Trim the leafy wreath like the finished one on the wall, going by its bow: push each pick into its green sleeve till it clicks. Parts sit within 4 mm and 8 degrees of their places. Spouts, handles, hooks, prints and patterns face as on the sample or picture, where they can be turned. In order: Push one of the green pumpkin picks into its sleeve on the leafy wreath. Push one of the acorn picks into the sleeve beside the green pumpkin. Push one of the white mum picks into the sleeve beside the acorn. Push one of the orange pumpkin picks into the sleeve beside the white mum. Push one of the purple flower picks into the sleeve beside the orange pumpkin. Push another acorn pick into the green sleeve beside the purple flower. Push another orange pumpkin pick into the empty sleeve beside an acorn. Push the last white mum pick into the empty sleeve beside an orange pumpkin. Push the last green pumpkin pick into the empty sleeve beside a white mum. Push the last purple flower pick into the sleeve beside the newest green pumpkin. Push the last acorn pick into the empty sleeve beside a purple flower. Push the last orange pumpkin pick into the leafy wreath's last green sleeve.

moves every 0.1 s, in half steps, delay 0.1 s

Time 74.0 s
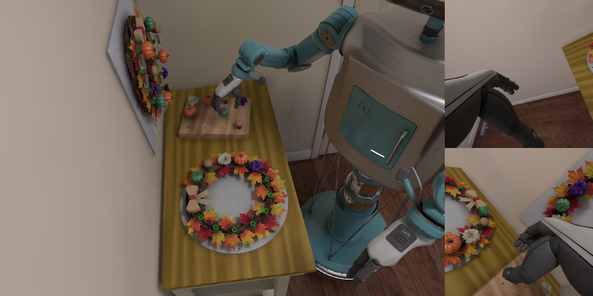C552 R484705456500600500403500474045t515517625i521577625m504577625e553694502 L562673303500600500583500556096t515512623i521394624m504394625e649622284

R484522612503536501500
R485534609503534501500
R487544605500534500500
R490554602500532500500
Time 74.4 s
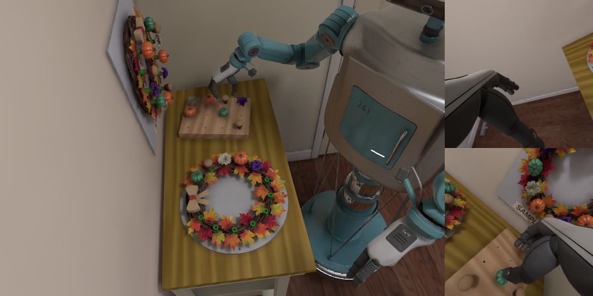C552 R481709479500600500400500499045t515517625i521577625m504577625e563694505 L562673303500600500583500556096t515512623i521394624m504394625e649622284

R491562599501530502500
R491568594503526501500
R491572587503524501500
R493566575502518499500
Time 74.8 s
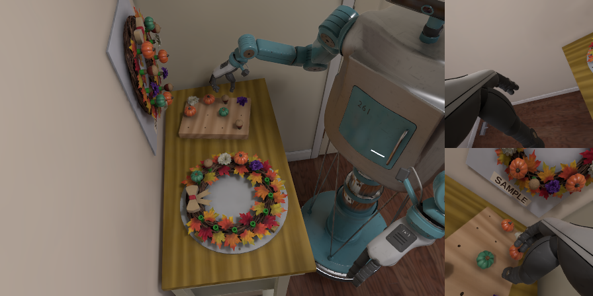C552 R479723499500600500402500520045t515517625i521577625m504577625e571696504 L562673303500600500583500556096t515512623i521394624m504394625e649622284

R494554556500512500500
R496534534501508502500
hold
R499502503
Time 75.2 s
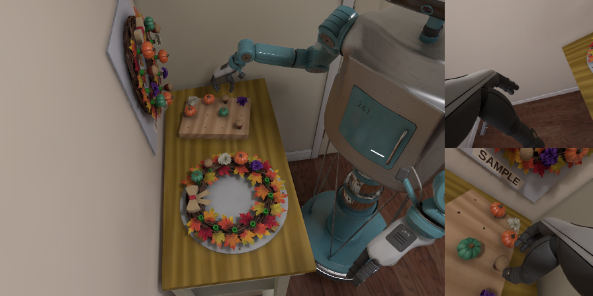C552 R478732510500600500404500528045t515517625i521577625m504577625e573697502 L562673303500600500583500556096t515512623i521394624m504394625e649622284

hold
hold
R499518498
R499536498
R501544497
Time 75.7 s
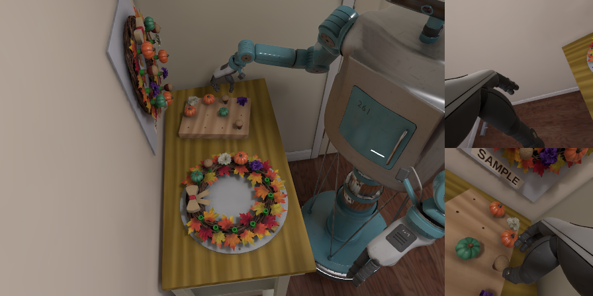C552 R478733510500600500404500528045t515517625i521577625m504577625e573698502 L562673303500600500583500556096t515512623i521394624m504394625e649622284

R499542498t500503500i500497500m500497500
R499534498t500505500i500495500m500495500
R500524500t500505500i500495500m500495500
R500512500t500505500i500495500m500495500
